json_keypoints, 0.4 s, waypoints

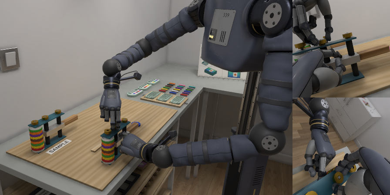R 469 -75 993, 0 0 -100, 19 98 0, 23, tips 15 27 124, 24 65 125, 6 66 125, -10 40 66, -21 39 59. L 416 -59 893, 3 -69 -73, -64 54 -54, 0, tips 33 -78 94, 29 -110 121, 6 -40 64, -10 -37 59, -22 -38 54. Camera 623 767 1423, -29 -89 -35, -96 29 4
{"right": {"points": [468.4, -75.4, 1112.8, 464.5, -96.7, 992.8, 472.9, -54.3, 992.8], "thumb": [14.7, 27.3, 124.0], "index": [23.7, 65.3, 125.4], "middle": [5.9, 65.7, 124.9], "ring": [-9.7, 40.0, 66.1], "little": [-21.5, 39.4, 59.1]}, "left": {"points": [411.6, 23.3, 979.9, 409.2, -53.6, 887.3, 422.1, -64.4, 898.1], "thumb": [32.5, -78.3, 94.3], "index": [28.6, -109.6, 121.0], "middle": [5.5, -40.1, 63.9], "ring": [-9.7, -37.3, 58.8], "little": [-22.2, -37.6, 54.5]}}

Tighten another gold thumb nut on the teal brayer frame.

{"right": {"points": [468.6, -75.5, 1110.7, 465.0, -93.7, 990.7, 472.6, -57.3, 990.7], "thumb": [15.1, 33.4, 122.6], "index": [23.7, 59.3, 125.4], "middle": [6.4, 62.8, 124.0], "ring": [-9.7, 40.4, 65.4], "little": [-21.1, 39.3, 59.3]}, "left": {"points": [412.1, 22.3, 970.3, 407.3, -51.2, 875.1, 420.4, -62.4, 885.2], "thumb": [32.9, -78.1, 94.3], "index": [22.6, -84.6, 127.0], "middle": [5.6, -40.1, 63.8], "ring": [-9.7, -37.4, 58.6], "little": [-21.6, -36.8, 54.8]}}
